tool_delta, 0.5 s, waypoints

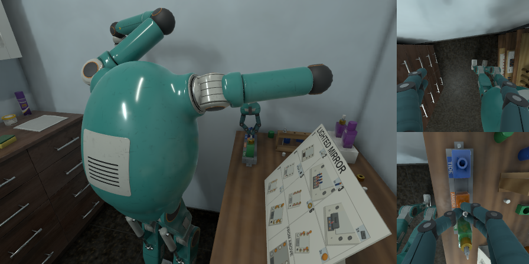R 239 455 912, 9 100 -4, 97 -10 -23, 0, tips 0 -9 145, 12 4 146, -12 9 147. L -375 240 1103, 0 100 0, 91 0 -42, 126, tips 0 75 145, 12 -74 147, -12 -74 147. Base. Camera 559, -1 45 90, 100 3 0

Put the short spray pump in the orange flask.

R500499512t500502499i500498499m500496499 L500500500 B500500500
